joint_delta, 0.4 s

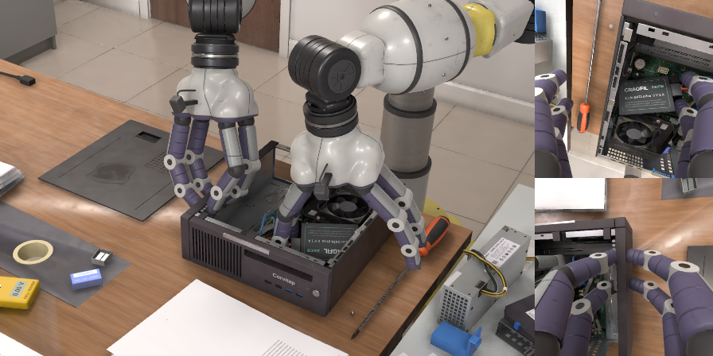R joints 78 -13 -59 28 55 -73 122, 1000 117 80, 30 22 -93, 11 -97 -20, 9, tips 28 -20 234, 29 15 232, -29 19 232, -29 -7 232. L joints 82 15 -77 36 -109 99 -51, 935 370 62, -11 15 -98, 32 -93 -18, 202, tips 29 115 235, 29 -115 234, -29 -116 235, -29 115 235. Torso joints 590. Camera 1924 924 930, -67 -50 -55, -61 79 2

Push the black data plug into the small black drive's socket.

R494509502516500504508491t500531484i501461478m501462480r501531483 L503496497495498504492499t501499501i500500500m500500500r500497501
